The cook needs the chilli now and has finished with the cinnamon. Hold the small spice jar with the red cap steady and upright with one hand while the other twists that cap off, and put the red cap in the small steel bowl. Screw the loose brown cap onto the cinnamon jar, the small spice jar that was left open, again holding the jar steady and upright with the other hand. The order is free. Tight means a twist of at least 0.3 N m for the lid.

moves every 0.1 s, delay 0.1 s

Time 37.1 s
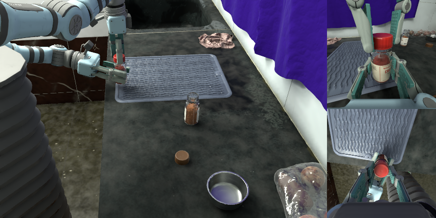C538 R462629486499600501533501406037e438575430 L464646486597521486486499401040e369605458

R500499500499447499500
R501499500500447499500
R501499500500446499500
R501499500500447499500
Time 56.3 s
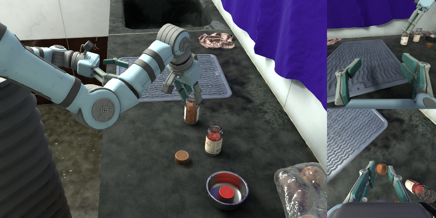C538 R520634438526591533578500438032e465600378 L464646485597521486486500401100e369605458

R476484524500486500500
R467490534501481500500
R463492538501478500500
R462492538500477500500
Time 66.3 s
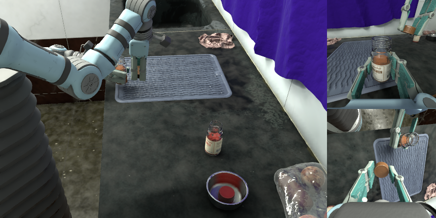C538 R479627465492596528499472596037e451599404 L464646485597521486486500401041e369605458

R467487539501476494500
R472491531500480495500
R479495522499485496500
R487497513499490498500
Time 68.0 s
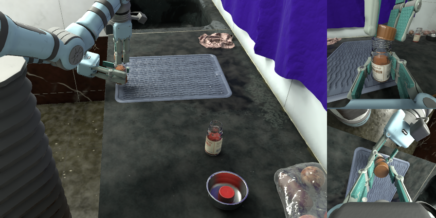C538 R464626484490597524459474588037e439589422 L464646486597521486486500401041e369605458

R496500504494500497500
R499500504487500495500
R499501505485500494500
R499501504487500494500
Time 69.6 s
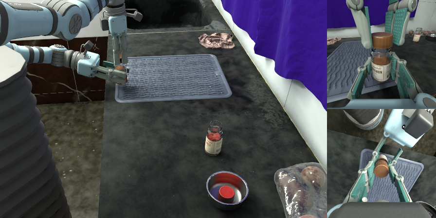C538 R462629486500600500470500595037e438575431 L464646485597521486485500401041e369605458

R500501499500549500500
R500501499500552499500
R500502499500553499500
R500502500500553500500
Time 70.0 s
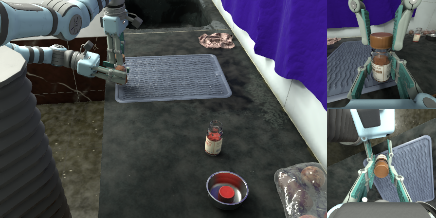C538 R462629486500600500529500596037e438575431 L464646485597521486485500401041e369605458

R500501500500554500500
R500501500500553500500
R500502499500554500500
R500502499500553500500
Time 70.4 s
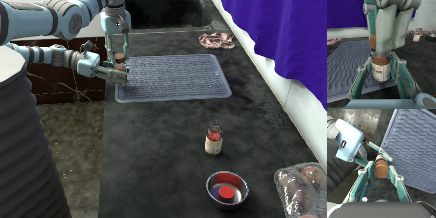C538 R462629486500600500589500546037e438575431 L464646485597521486485500401041e369605458

R500501499500553500500
R500501500500554499500
R500502500500554500500
R500502500500553500500
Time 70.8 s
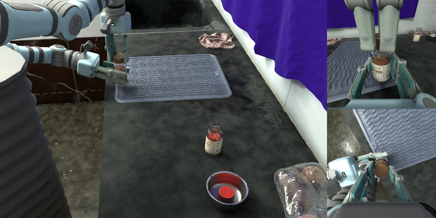C538 R462629486500600500595500468037e438575431 L464646485597521486485500401041e369605458

R500501500500553500500
R500501499500554499500
R500502499500553499500
R500502500500553500500
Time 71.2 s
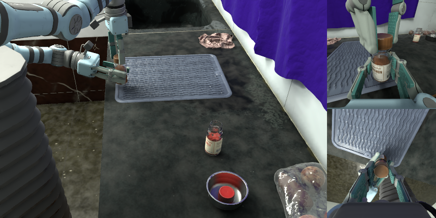C538 R463629486500600500533500406037e438575431 L464646485597521486485500401041e369605459

R500501500500553500500
R500501500500554500500
R500502500500553500500
R500502500500552500500
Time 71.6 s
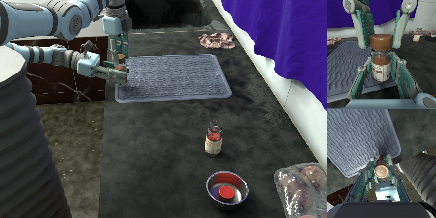C538 R463630486500600500464500407037e438575431 L464646485597521486485500401041e369605459

R500501500500544499500
R500501500500534499500
R500501500500521500500
hold
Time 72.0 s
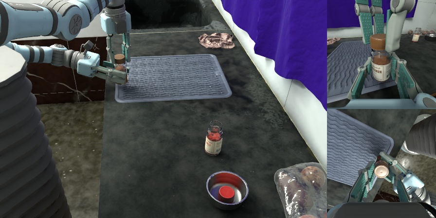C538 R463630486500600500410500456037e438575431 L464646485596521484484499401040e369604459

R500501500501503500500
hold
hold
L500499500500498499540
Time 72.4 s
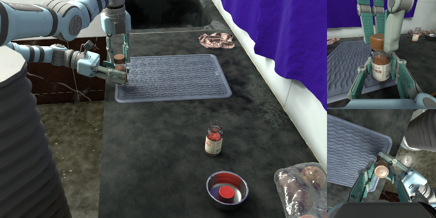C538 R463630485500600500408500461037e438575430 L464646485596522484484500401040e369604459

L500499500500498499540
L500499500500498499540
L499501500501498500540
L500501500501499500535
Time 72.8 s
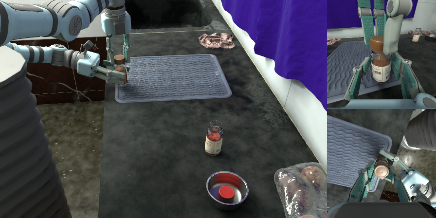C538 R463630486500600500407500463037e438576430 L464646485597521485485500401056e369605459

L500500500
hold
hold
hold
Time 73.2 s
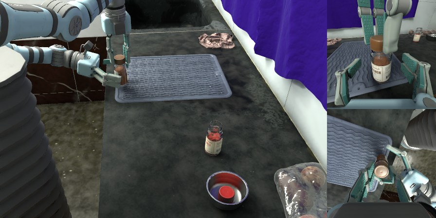C538 R463630486500600500407500463037e438576430 L464646485597521486486500401100e369605458

R503499498
R509499494
R520498487
R531496481499501500500
R538489474499509500500
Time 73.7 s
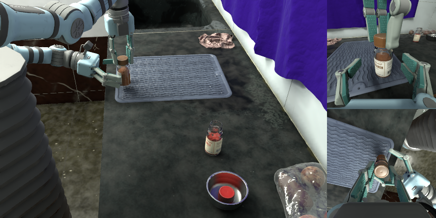C538 R467630483500600501407500462037e441577429 L464646486597521486486500401100e369605458

R540482469499517500500
R539488466499521500500
R539498464499523500500
R540504462499524500500
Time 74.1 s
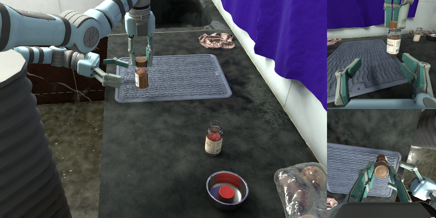C538 R484625470499600500401499483037e451580422 L464646485597521486486500401100e369605458

R540507462499523499500
R540508461499522499500
R539507462500521499500
R537506463500521499500
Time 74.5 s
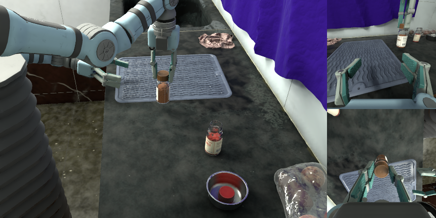C538 R502628454499600500402499518037e462583411 L464646485597521486486500401100e369605458

R535506465499519499500
R526507473499514499500
R517509482500509499500
R508510492500505498500
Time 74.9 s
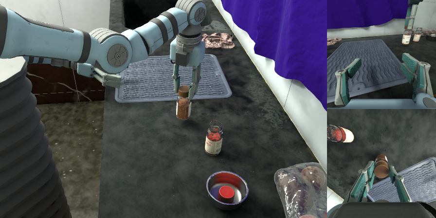C538 R516631439499600500410499544037e470581402 L464646485597521486486501401100e369605458

R501509499
R499506501
R499504501500499500523
hold
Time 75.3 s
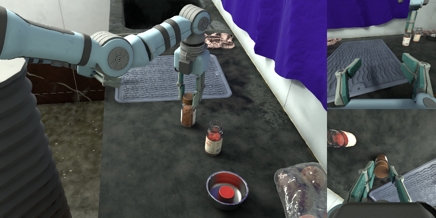C538 R519635437500600500412500548037e471582400 L464646485597521486486500401100e369605458

hold
R500500500500500500500
hold
hold
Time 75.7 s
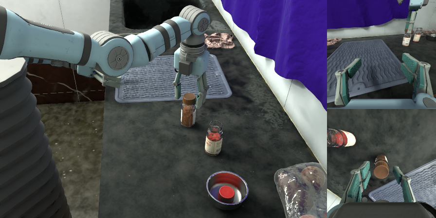C538 R519636437500600500412500548060e471581400 L464646485597521486486500401100e369605458

hold
R500496500
R500491500
R500482500
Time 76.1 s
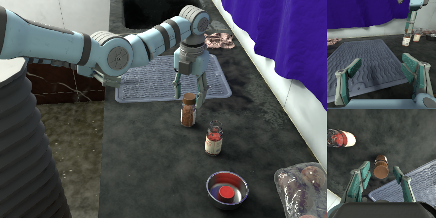C538 R518635437500600500412500548060e471581400 L464646485597521486486501401100e369605458

R500474500500500500519
R499473500
R499476500500500501530
R500481500
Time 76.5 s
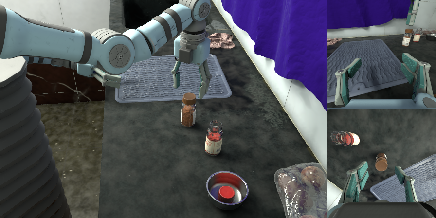C538 R518627437501600500412500547071e472580400 L464646485597521486486500401100e369605458

R500486500499500501509
R500491500
R500494500500500500500
hold
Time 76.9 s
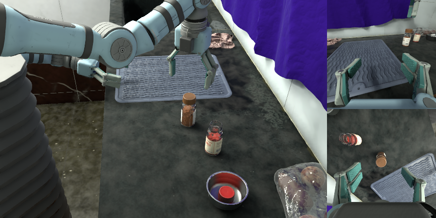C538 R518619437500600500412500547100e473577401 L464646485597521486486501401100e369605458

R500499499
hold
hold
hold
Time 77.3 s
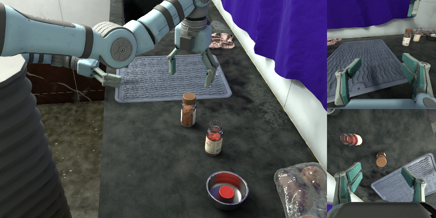C538 R518618437500600500412500547100e473577401 L464646485597521486486501401100e369605458

hold
hold
hold
hold
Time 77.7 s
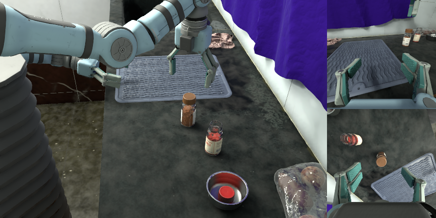C538 R518618437500600500412500547100e473577401 L464646485597521486486500401100e369605458

hold
hold
hold
hold
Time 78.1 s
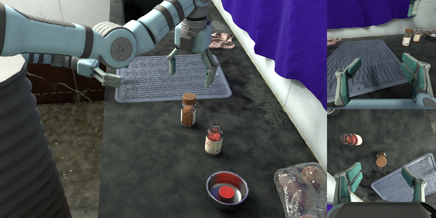C538 R518618437500600500412500547100e473577401 L464646485597521486486501401100e369605458

done
